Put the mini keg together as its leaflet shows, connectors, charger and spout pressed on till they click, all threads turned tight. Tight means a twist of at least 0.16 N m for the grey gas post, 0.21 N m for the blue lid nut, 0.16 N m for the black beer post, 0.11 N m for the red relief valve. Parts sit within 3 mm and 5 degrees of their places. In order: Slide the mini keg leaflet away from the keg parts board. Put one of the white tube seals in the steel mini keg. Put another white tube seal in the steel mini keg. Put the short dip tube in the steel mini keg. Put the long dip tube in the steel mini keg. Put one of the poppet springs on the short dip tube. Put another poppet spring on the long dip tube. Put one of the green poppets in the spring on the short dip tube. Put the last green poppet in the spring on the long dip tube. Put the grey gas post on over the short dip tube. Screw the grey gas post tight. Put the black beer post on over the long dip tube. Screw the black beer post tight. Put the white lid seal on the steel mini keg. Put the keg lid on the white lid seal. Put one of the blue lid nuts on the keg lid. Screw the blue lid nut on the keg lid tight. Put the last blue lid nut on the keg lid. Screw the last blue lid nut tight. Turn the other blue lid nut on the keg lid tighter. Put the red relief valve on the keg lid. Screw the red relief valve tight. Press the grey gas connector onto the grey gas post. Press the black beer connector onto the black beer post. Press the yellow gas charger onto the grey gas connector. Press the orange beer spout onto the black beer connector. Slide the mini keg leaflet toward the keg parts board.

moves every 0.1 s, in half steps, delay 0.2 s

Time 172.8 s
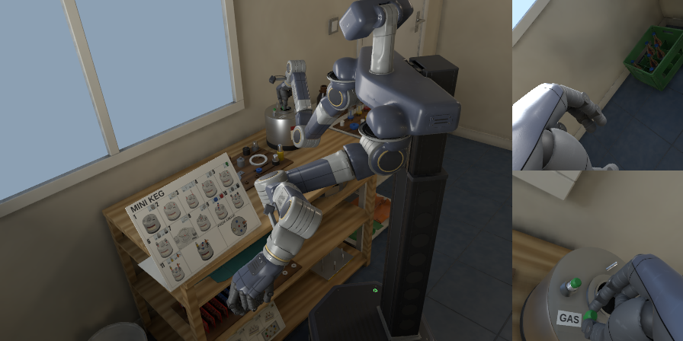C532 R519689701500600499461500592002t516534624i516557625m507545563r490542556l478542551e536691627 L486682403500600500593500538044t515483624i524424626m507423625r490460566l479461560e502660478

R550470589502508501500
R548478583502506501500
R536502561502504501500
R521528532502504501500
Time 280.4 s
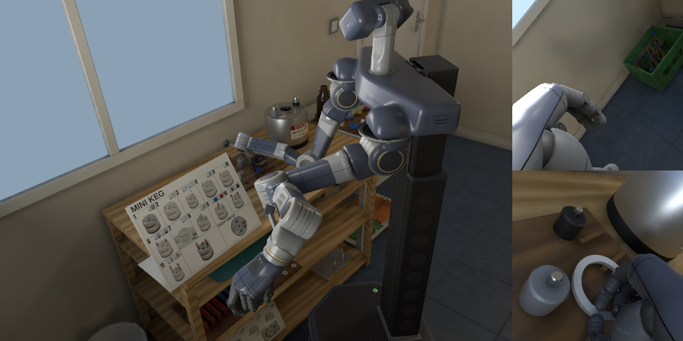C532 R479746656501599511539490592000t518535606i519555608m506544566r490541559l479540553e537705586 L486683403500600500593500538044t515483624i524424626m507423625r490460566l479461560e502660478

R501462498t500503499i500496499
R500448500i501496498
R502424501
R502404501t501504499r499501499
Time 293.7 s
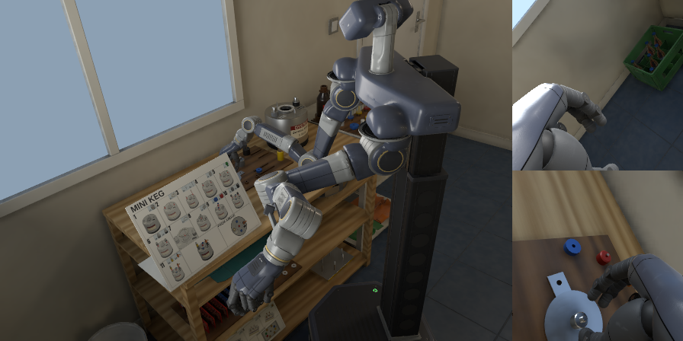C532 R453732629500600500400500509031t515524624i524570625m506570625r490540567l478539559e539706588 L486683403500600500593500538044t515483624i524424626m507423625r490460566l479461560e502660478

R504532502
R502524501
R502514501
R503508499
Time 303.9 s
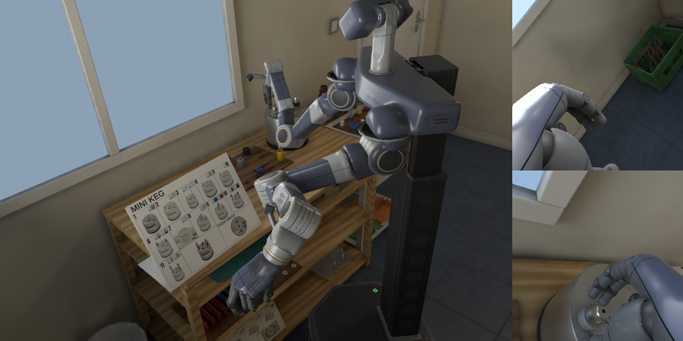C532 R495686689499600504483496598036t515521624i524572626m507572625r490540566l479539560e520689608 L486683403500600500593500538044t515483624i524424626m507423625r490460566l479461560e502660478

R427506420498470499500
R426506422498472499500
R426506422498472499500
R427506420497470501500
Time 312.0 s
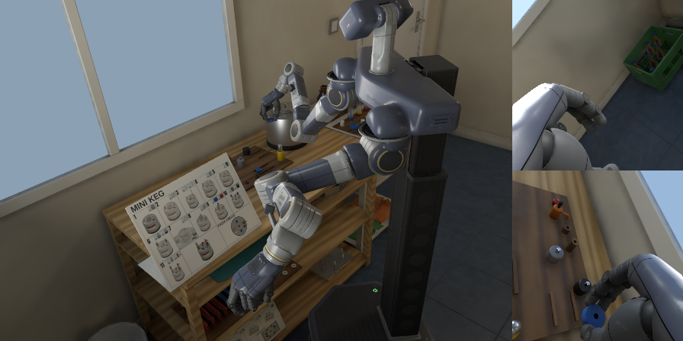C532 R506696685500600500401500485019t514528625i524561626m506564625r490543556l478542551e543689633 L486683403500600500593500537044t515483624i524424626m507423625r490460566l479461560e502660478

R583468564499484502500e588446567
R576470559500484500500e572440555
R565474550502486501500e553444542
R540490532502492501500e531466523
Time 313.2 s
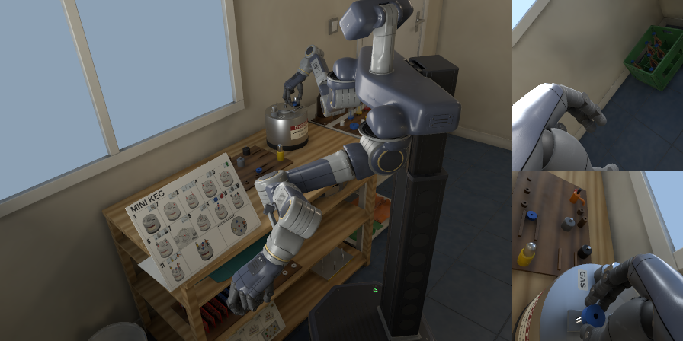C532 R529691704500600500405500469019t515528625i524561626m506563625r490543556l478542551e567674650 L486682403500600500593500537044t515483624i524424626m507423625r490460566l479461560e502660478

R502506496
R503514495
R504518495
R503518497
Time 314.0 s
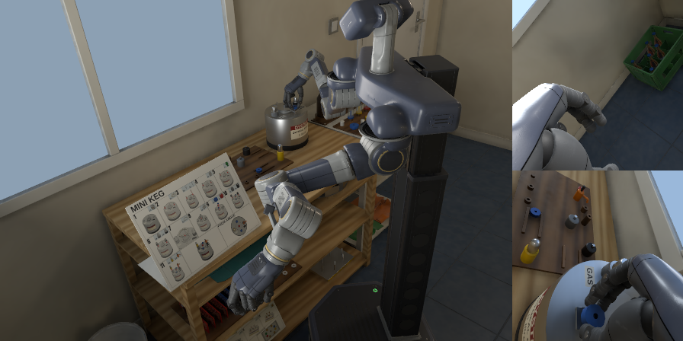C532 R529695703500600500405500468019t516528625i524561626m506563625r490543556l478542551e567677649 L486682403500600500593500538044t515483624i524424626m507423625r490460566l479461560e502660478

hold
R502504501500506500500
R503504503500518500500
R503504503500554500500
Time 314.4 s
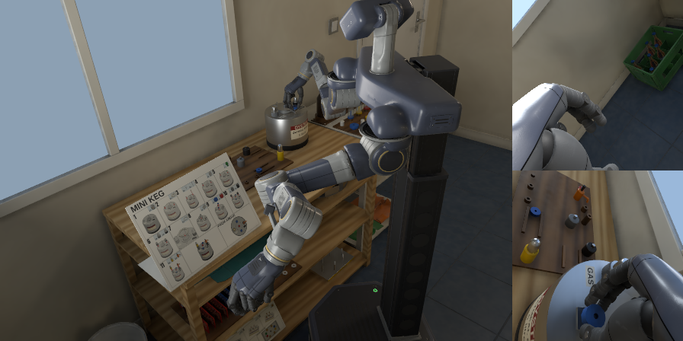C532 R529695703500600501405500469019t515528625i524561626m506563625r490543556l478542551e567677649 L486683403500600500593500538044t515483624i524424626m507423625r490460566l479461560e502660478

R503504503500592500500
R503504503500610500500
R503504503500612500500
R504504502499612502500
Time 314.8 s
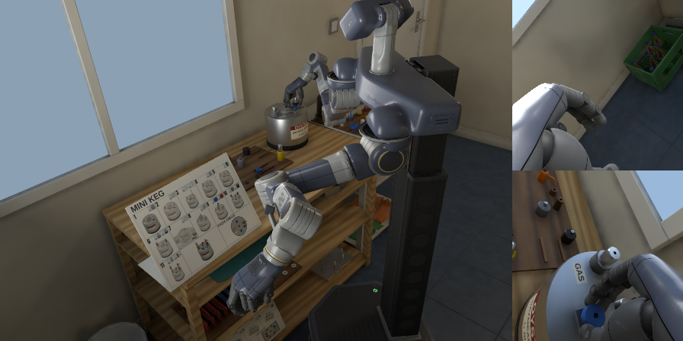C532 R529695703500600500401500517019t515529625i524561626m506563625r490543556l478542551e566689640 L486683403500600500593500538044t515483624i524424626m507423625r490460566l479461560e502660478

R505504503500612500500
R505504503500612500500
R506504501500612500500e472516474
R506504501500612500500
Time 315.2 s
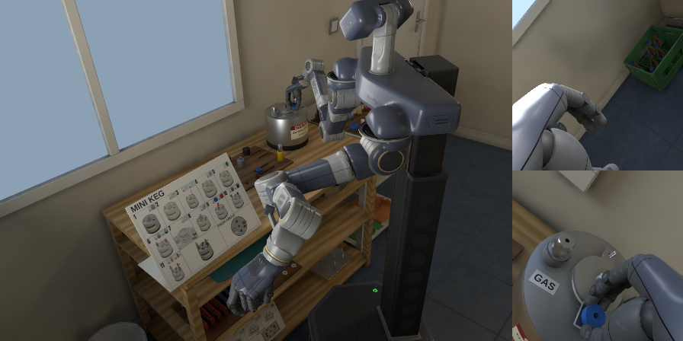C532 R529695704500600500455500589019t515529625i524561626m506564625r490543556l478542551e561697629 L486683403500600500593500538044t515483624i524424626m507423625r490460566l479461560e502660478

R506504501498612499500
R507504499498614499500
R505504498499610497500
R505504498499596497500e455464526
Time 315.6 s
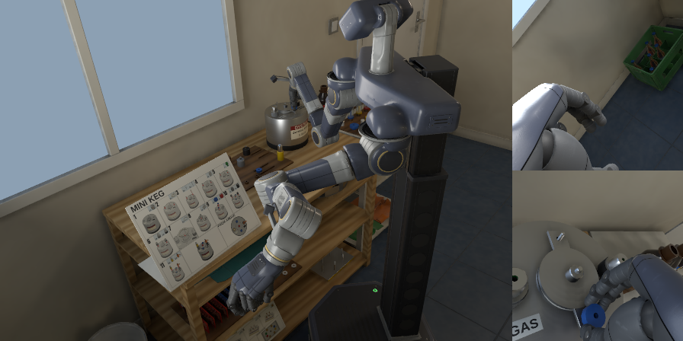C532 R529695704499600500536500593019t515529625i524561626m506564625r490543556l478542551e552695629 L486683403500600500593500538044t515483624i524424626m507423625r490460566l479461560e502660478

R506504496498582499500
R508502497500576500500e439462509
R508502497500578500500e404452493
R506502496498580499500e393436488
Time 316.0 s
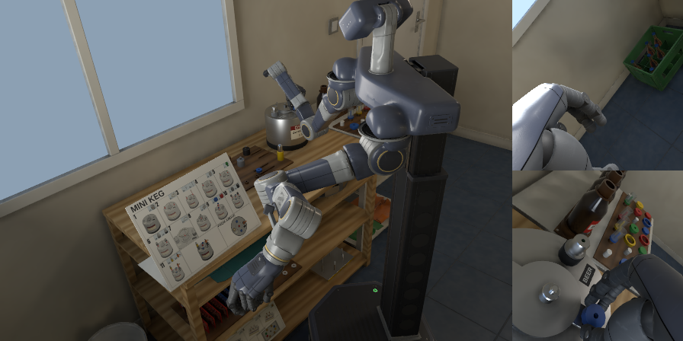C532 R529695704499600501581500559019t515528625i524561626m506563625r490543556l478542551e541687634 L486682403500600500593500537044t515483624i524424626m507423625r490460566l479461560e502660478

R503504495498572499500e410428494
R501504494498542499500
hold
hold
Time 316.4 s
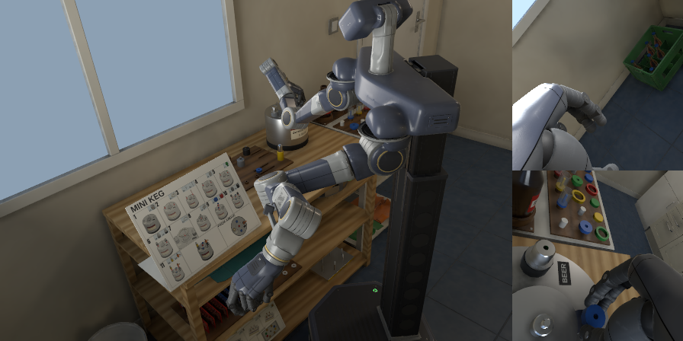C532 R529695704499600501600501509019t515528625i524560626m506563625r490543556l478542551e524675633 L486683403500600500593500537044t515483624i524424626m507423625r490460566l479461560e502660478

hold
R501498498500500500500
hold
hold
hold
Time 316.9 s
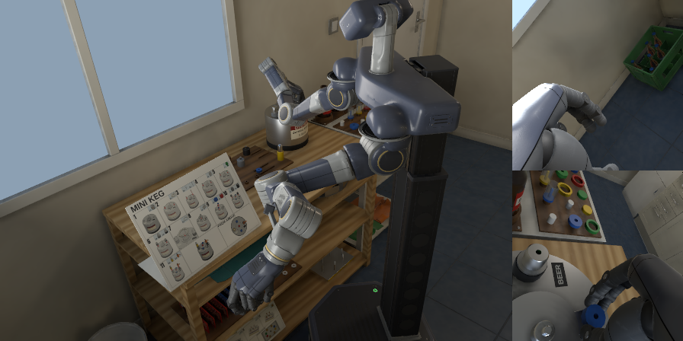C532 R529695705500600501600500508019t514528625i524561626m506563625r490543556l478542551e523674633 L486682403500600500593500538044t515483624i524424626m507423625r490460566l479461560e502660478

R501498498
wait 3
R503502495500498500500t502516495i499492497m500493497
R501504494500496500500t501507498i499496499m500497499
R501504494498494499500t500499500i500501500m500501500
R503502495498486499500t499498500i499501500m500502500e489508482
R502504496499448502500t499497500i500502500m500503500e478528452
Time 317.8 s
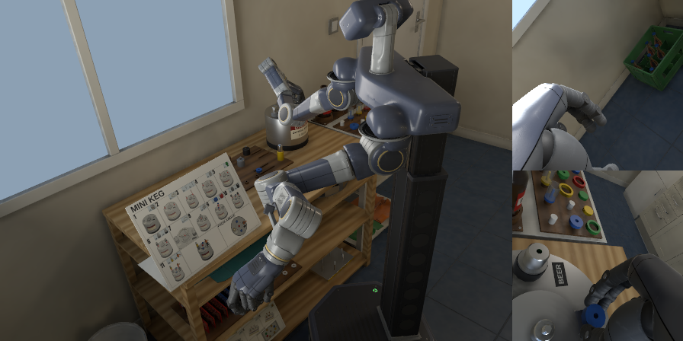C532 R529696704500600501599500510021t515528625i524562626m506564625r490543556l478542551e524675632 L486682403500600500593500538044t515483624i524424626m507423625r490460566l479461560e502660478

R502502496500410500500t499497500i500503500m500504500
R503498495501394498500t500495500i500509499m500507500r500499502l500499501
R503498497500390500500t500497500i499509499m500504500r500498506l500499503
R504498500502390501500t501499500i499505499r500499504l500499503
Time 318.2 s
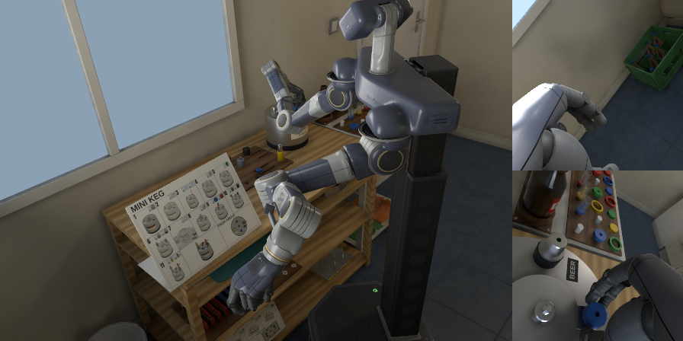C532 R529696704500600500578501562030t514523625i524567626m506569625r490543556l478541551e524685622 L486683403500600500593500538044t515483624i524424626m507423625r490460566l479461560e502660478

R504498500502390501500r500497504l501499506
R503498499500390500500i500498500r500498504l501499503
R503498499500390500500l500500503
R503500499502390501500l500500502
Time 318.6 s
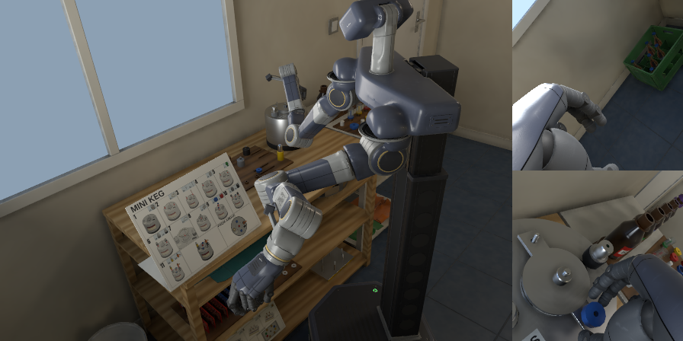C532 R529696704500600499507501600034t515522625i523572625m506571625r490540562l478540557e531693619 L486682403500600500593500538044t515483624i524424626m507423625r490460566l479461560e502660478

R504500500501390503500r500500502
R503498499499390502500
R502498501499390502500r500501502
R502498501499388502500l501499501
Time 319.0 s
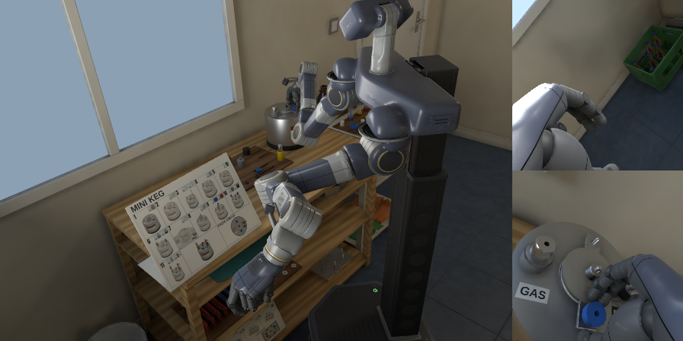C532 R529696704501600500431500572034t515522625i523571625m506571625r490539565l478540559e538691628 L486682403500600500593500538044t515483624i524424626m507423625r490460566l479461560e502660478

R503498499499392502500
R503496497499416502500
R503496499499438502500e555476538
R503496499500450500500e579486534
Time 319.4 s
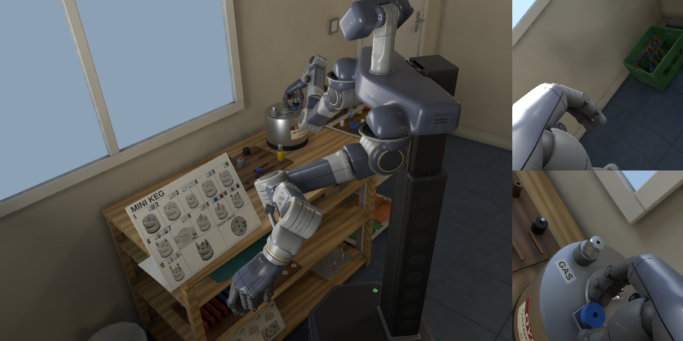C532 R529696704500600501401500511034t515522625i523571625m506571625r490540566l479539560e546681642 L486682403500600500593500538044t515483624i524424626m507423625r490460566l479461560e502660478

R506500496500452500500e578480531
R505500498499464502500e554478522
R503500497497484501500
hold
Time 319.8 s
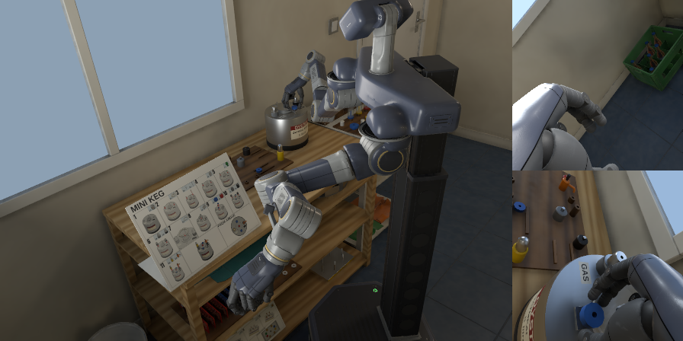C532 R529696704500600501404501472034t515522625i523571625m506571625r490540566l479539560e560677648 L486682403500600500593500538044t515483624i524424626m507423625r490460566l479461560e502660478

R501498498
hold
hold
hold
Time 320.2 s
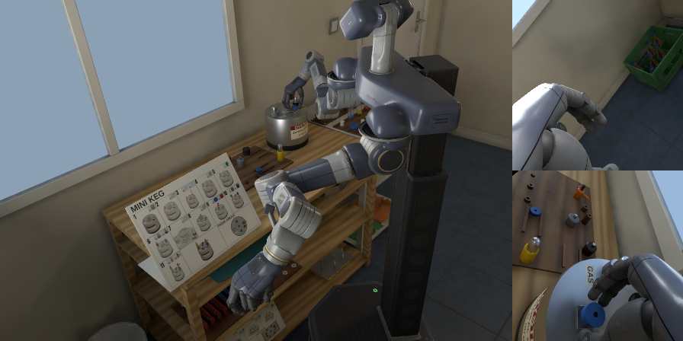C532 R529696704500600500405500469034t515522625i523571625m506571625r490540566l479539560e561677649 L486683403500600500593500537044t515483624i524424626m507423625r490460566l479461560e502660478

hold
R502498496
hold
hold
R503498497
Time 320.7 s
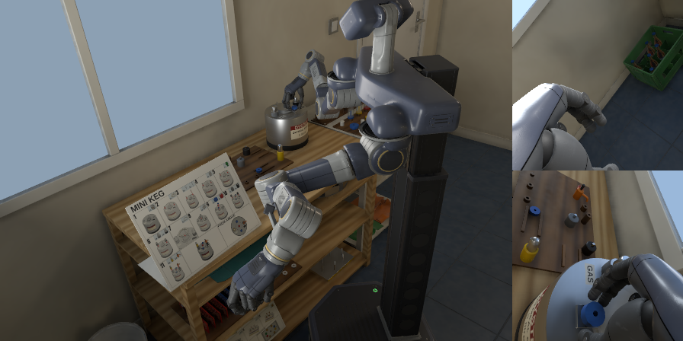C532 R529696704500600500405500469034t515522625i523571625m506571625r490540566l479539560e561677648 L486682403500600500593500538044t515483624i524424626m507423625r490460566l479461560e502660478

hold
Rt500506500i500496500m500495500
R503498499502502501500i500495500
R503498499502504501500t500506500i500495500m500495500
R501498498500504500500t500506500i500495500m500495500
R501498498500504500500t500500499i500495500m500495500
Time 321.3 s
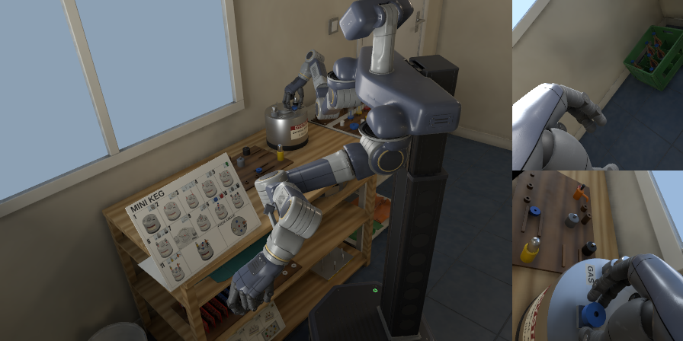C532 R529696704500600500405500470025t515527625i523567625m506567625r490540566l479539560e561677648 L486682403500600500593500538044t515483624i524424626m507423625r490460566l479461560e502660478

R502498496500504500500t500504498i500499499m500498499
R503500497500504500500t501511497i500497499m500497498r500500498l500501498
R503498499500504500500t502518495i499494498m500494497r500500497l500500497
R503496499500512500500t502519495i499493498m500493497r500500497
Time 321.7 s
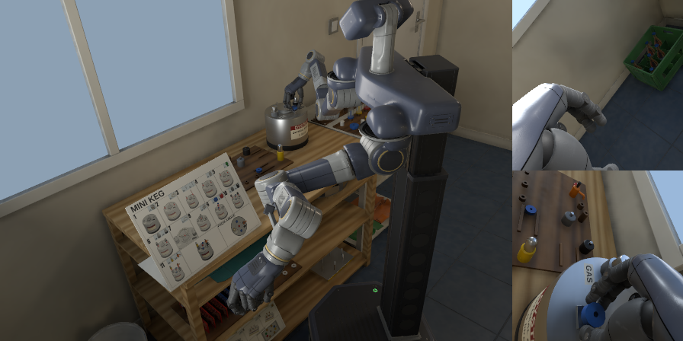C532 R529696704500600500404500473022t515527624i524564625m506564626r490540566l479539560e561678648 L486682403500600500593500538044t515483624i524424626m507423625r490460566l479461560e502660478

R502498496500550500500i499492498m499492497r500500497l501500497
R502498496500588500500r500500497
R502498496500606500500t503517495r500500497l501501498
R501498498500610500500m500492497r500500497l500500498
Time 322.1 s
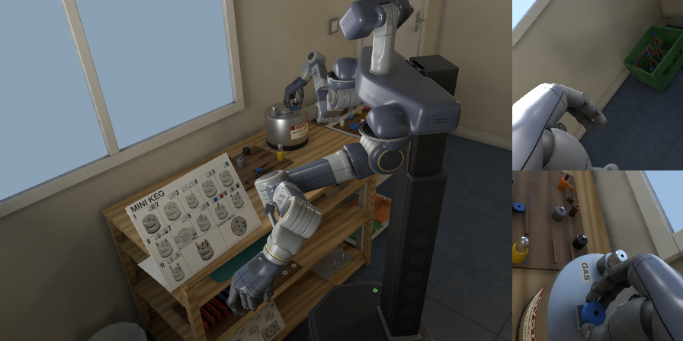C532 R529696704500600500400500499020t514530624i524565625m506565625r490540563l479539556e560686642 L486682403500600500593500538044t515483624i524424626m507423625r490460566l479461560e502660478

R501498498500610500500
R503498499500608500500i498491497r500501497l500500498
R503498499500608500500e479526460
R503498499501610498500
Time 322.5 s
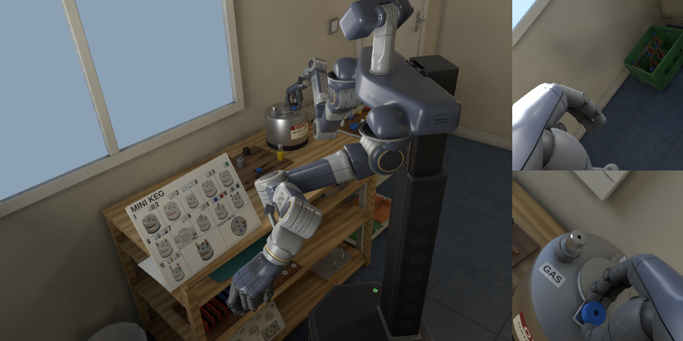C532 R529696703500600500432500573020t515530624i524565625m506564625r490540559l479539554e555696629 L486682403500600500593500538044t515483624i524424626m507423625r490460566l479461560e502660478

R503498499501610498500r500501498l500501499
R503498499500610500500
R503498499500610500500
R504498500500610500500r499501499l500501499
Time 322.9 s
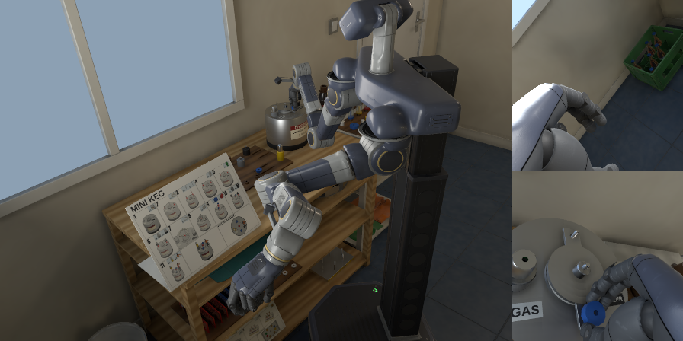C532 R529696703499600500517500598020t515530624i523565625m506564625r490542557l479541552e547697625 L486683403500600500593500538044t515483624i524424626m507423625r490460566l479461560e502660478

R504498500501610498500e452454533
R504496500501610498500e445442534
R506496501500602500500e427432524
R506496501500592500500e415418514
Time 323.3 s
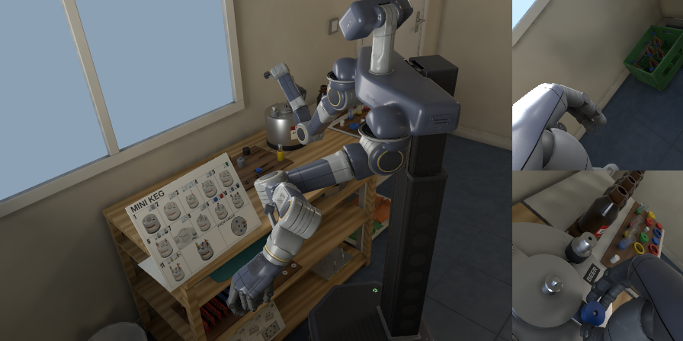C532 R529696704500600500584500554020t516529624i523564625m506563625r490542556l478542551e536688630 L486683403500600500593500538044t515483624i524424626m507423625r490460566l479461560e502660478

R505496498500568500500e429428505
R503496497500532500500
hold
hold
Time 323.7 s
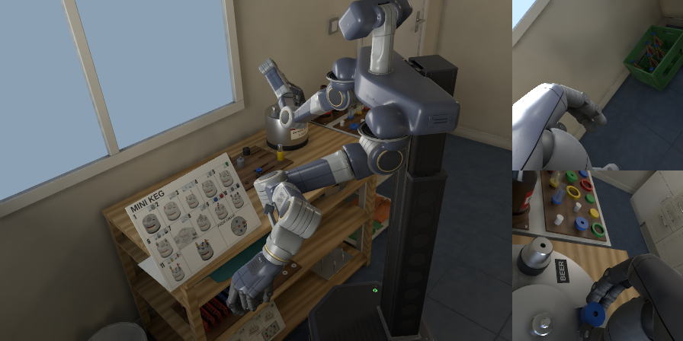C532 R529696704499600500600501508020t515529624i523564625m506563625r490542556l478542551e523675632 L486682403500600500593500537044t515483624i524424626m507423625r490460566l479461560e502660478

Ri499493498m500495498r500501500
Rt501509498i500496499m500497499
R505496498500496500500t500499500i500499500m500499500r500499500e494500495
R505496498500494500500t500498500i500501500m500501500r500499500e489498491
R503498497500492500500t500498500i500503500m500503500e491502487
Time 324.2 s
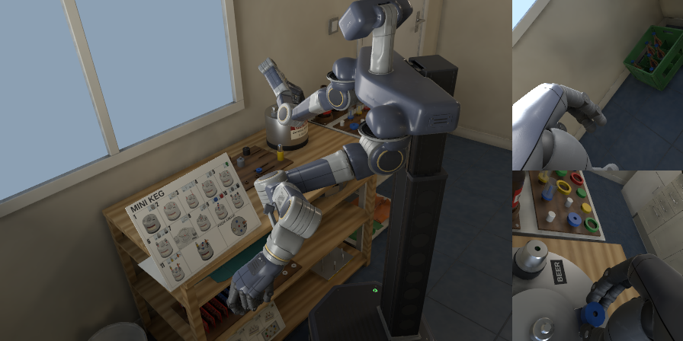C532 R529696704500600500600500508021t516528625i524564625m506563625r490543556l478542551e522674632 L486682403500600500593500538044t515483624i524424626m507423625r490460566l479461560e502660478

R501498498500468500500t500498500i500504500m500505500e487516470
R501500498500426500500t500496500i500505500m500506500r500499502l500499501
R501500498500400500500r500497503l501497503e511566441
R503498497502392501500t500498499m500503500r500499506l501498505
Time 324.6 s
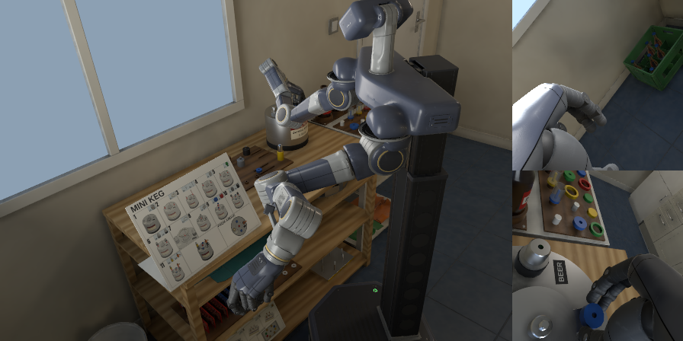C532 R529696704500600500593501536029t516524625i524568625m506568625r490542556l478541551e521679626 L486682403500600500593500538044t515483624i524424626m507423625r490460566l479461560e502660478

R503498497502390501500i500501500
R503498499500388500500r500499503l500500502
R503500499500390500500r500500502l500501503
R503500499502390501500r500500502
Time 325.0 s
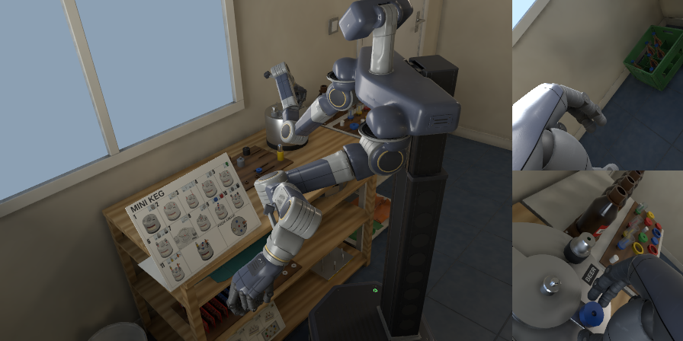C532 R529696703499600500546501589033t516522624i524570625m506571625r490540562l479539556e527691618 L486683403500600500593500538044t515483624i524424626m507423625r490460566l479461560e502660478

R502500501502390501500r500500502
R502498501500390500500r500500502l500500501e538494546
R503498499499390502500r500500502
R503500499499388502500
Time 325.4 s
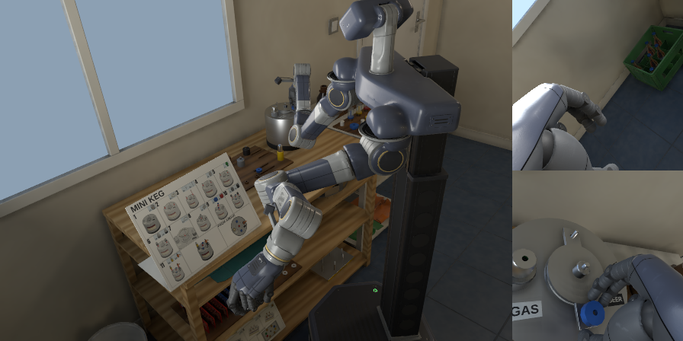C532 R529696704500600500466500594034t516522624i524570625m506571625r490540564l478540558e535693623 L486683403500600500593500538044t515483624i524424626m507423625r490460566l479461560e502660478

R503500499499388502500l501499501
R503498499497390501500
R503496499497402501500
R501496498499422502500e561468550
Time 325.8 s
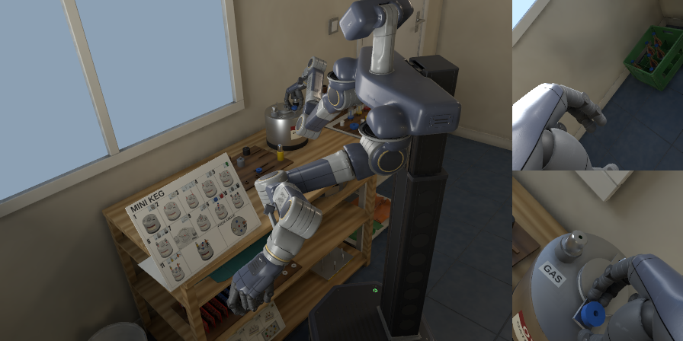C532 R529696704500600501407500538034t516522624i524570625m506571625r490540566l479539559e543685637 L486682403500600500593500538044t515483624i524424626m507423625r490460566l479461560e502660478

R501496498502436501500e589482541
R506500496500442500500e589476536
R506500496497462501500e559476525
R505500498497486501500
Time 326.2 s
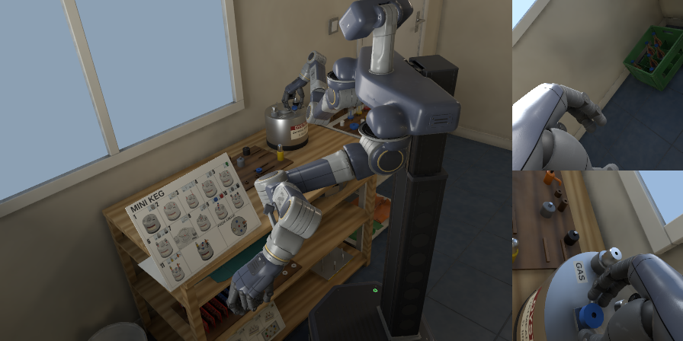C532 R529696704501600501402501480034t516522624i524570625m506571625r490540566l479539560e559678647 L486682403500600500593500537044t515483624i524424626m507423625r490460566l479461560e502660478

hold
hold
R502498496i500499500m500499500
R502498496500504500500t499504500i500496500m500495500
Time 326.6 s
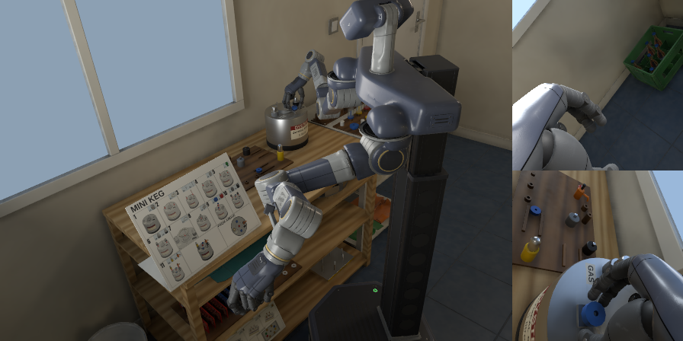C532 R529696704500600500405500469034t516522624i524570625m506571625r490540566l479539560e562677648 L486683403500600500593500538044t515483624i524424626m507423625r490460566l479461560e502660478

R503498499500506500500
R503498499i500496500m500495500
R501498498500504500500t500503500i500496500m500495500
R501498498500506500500i500496500m500501500
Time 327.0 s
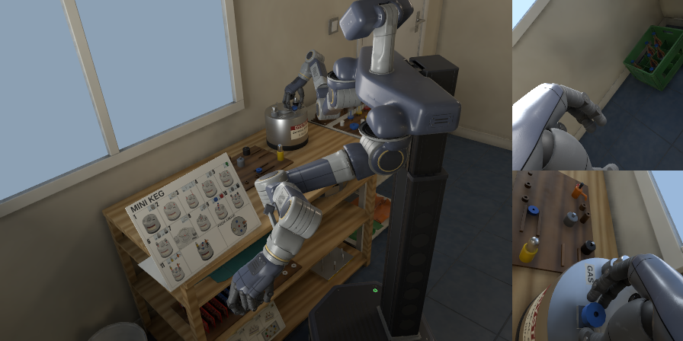C532 R529696704500600500404500471027t515526624i524567625m506567625r490540566l479539560e562678648 L486682403500600500593500537044t515483624i524424626m507423625r490460566l479461560e502660478

Rt500503501i500495500m500501500
R503498497502512501500t500502500i500499500m500497499
R503498497502550501500t501507498i499497498m500494498r500501498l500501498
R503500499500588500500t501506498i499497499m500495499r500500497l501500497
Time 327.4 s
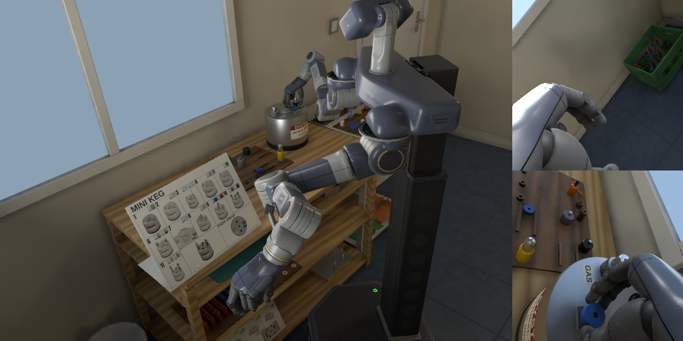C532 R529696704500600500403500475023t515527625i524564626m506566625r490540566l479539560e561679647 L486682403500600500593500538044t515483624i524424626m507423625r490460566l479461560e502660478

R501500498499606502500t502507498i499495499m500496499r500500497l501500497
R502498496500608500500t502508498i499494499m500495499r500500497l501500497
R503498497500608500500t502510497i499494498m500495498r500500497
R503500499500610500500t502512497i499493498m500494498r500500497l500500498
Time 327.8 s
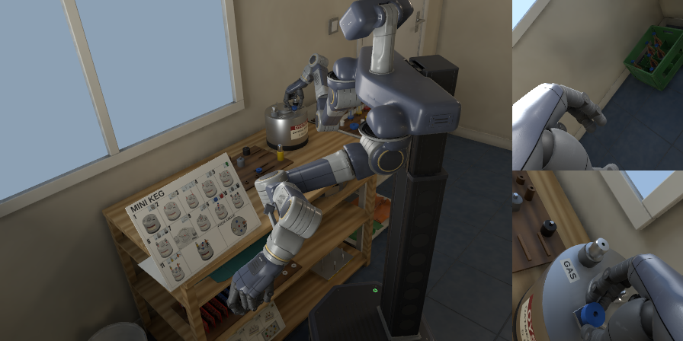C532 R529696704500600500412500548021t514529624i524564626m506564625r490540563l479539556e558692635 L486682403500600500593500538044t515483624i524424626m507423625r490460566l479461560e502660478

R503498499500610500500t503513496i499492497m499493497r500500497l500500498
R502498496500610500500t503514496l500500498
R501498498500610500500i498491497r500501497l500501498
R503498499498608499500
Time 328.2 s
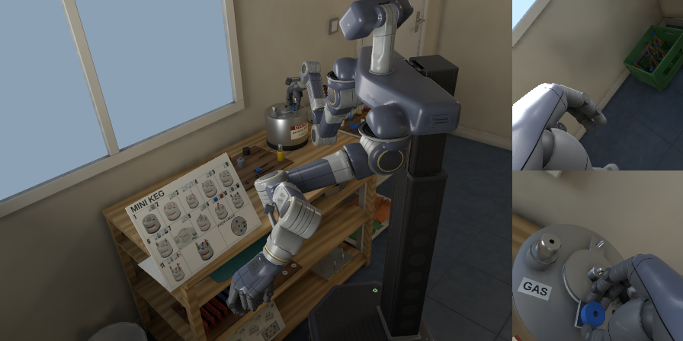C532 R529696704500600500467500594020t515529623i524564625m506564625r490540560l479540554e552698625 L486683403500600500593500538044t515483624i524424626m507423625r490460566l479461560e502660478

R503498499498608499500e458476516
R503498499500610500500t502513496r499501499l500501499
R503498499500610500500
R503496499498610499500
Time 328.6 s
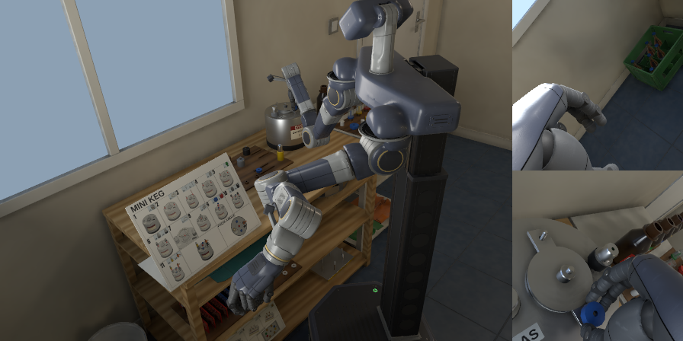C532 R529696704499600500546500589020t515529623i524564625m505563625r490541557l479540552e543694627 L486683403500600500593500537044t515483624i524424626m507423625r490460566l479461560e502660478

R504496500499602497500t501514496r500502499l500501499e427432524
R504496500501592498500e412420510
R502496496500568500500e428428502
R502496496500532500500
